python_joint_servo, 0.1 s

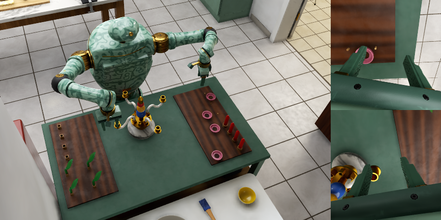R joints 132 32 -97 73 -117 128 -2, 604 -214 210, 0 0 -100, -4 -100 0, 54. L joints 115 87 -77 125 -128 135 -117, 394 398 123, 0 0 -100, -96 27 0, 70. Torso joints 176. Base. Camera 1548 -370 1509, -57 27 -78, 38 92 4
right.servo_j([2.301, 0.552, -1.695, 1.276, -2.041, 2.232, -0.027])
right.gripper.move(0.054)
left.servo_j([1.999, 1.521, -1.351, 2.180, -2.232, 2.361, -2.037])
left.gripper.move(0.070)
torso.move(0.176)
base.move(0.000, 0.000, 0.000)

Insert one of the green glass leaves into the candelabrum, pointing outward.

right.servo_j([2.325, 0.554, -1.766, 1.188, -2.009, 2.208, -0.414])
